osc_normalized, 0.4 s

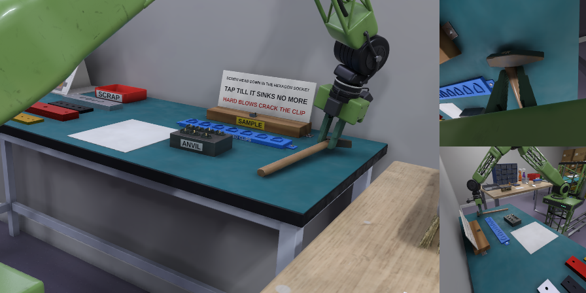R 943 -218 14, 6 24 -97, -21 -95 -24, 19. Camera -124 -510 338, 84 46 -30, 49 -87 5

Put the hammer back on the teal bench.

[-0.001, 0.002, -0.043, 0.007, -0.005, 0.011, 0.34]
